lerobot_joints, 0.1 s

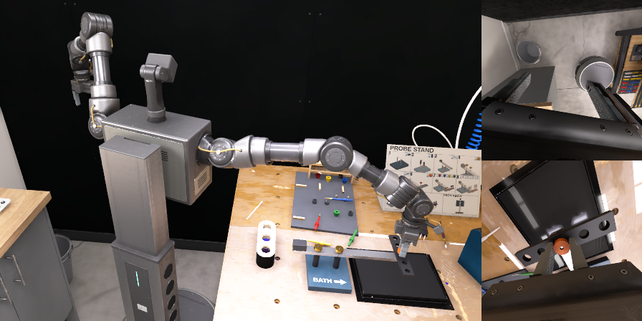R joints 149 73 109 45 24 57 21, 150 -907 133, 0 0 -100, -100 -10 0, 28. L joints 159 10 118 116 19 44 132, 308 576 344, 0 0 -100, 0 -100 0, 110. Torso joints 780. Base. Camera -1000 -755 1083, 79 32 -51, 39 -92 2
{"right_j1.pos": 148.9, "right_j2.pos": 73.3, "right_j3.pos": 108.9, "right_j4.pos": 44.7, "right_j5.pos": 24.5, "right_j6.pos": 57.4, "right_j7.pos": 20.9, "right_grip.pos": 25, "left_j1.pos": 159.4, "left_j2.pos": 10.3, "left_j3.pos": 117.8, "left_j4.pos": 115.6, "left_j5.pos": 18.9, "left_j6.pos": 44.1, "left_j7.pos": 131.5, "left_grip.pos": 100, "t1.pos": 780.2, "forward.pos": 0.0, "left.pos": 0.0, "turn_left.pos": 0.0}

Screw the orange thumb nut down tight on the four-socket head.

{"right_j1.pos": 153.1, "right_j2.pos": 73.2, "right_j3.pos": 112.0, "right_j4.pos": 46.0, "right_j5.pos": 11.8, "right_j6.pos": 58.7, "right_j7.pos": 39.7, "right_grip.pos": 21, "left_j1.pos": 159.4, "left_j2.pos": 10.2, "left_j3.pos": 117.9, "left_j4.pos": 115.7, "left_j5.pos": 18.9, "left_j6.pos": 44.1, "left_j7.pos": 131.6, "left_grip.pos": 100, "t1.pos": 780.1, "forward.pos": 0.1, "left.pos": 0.0, "turn_left.pos": 0.0}
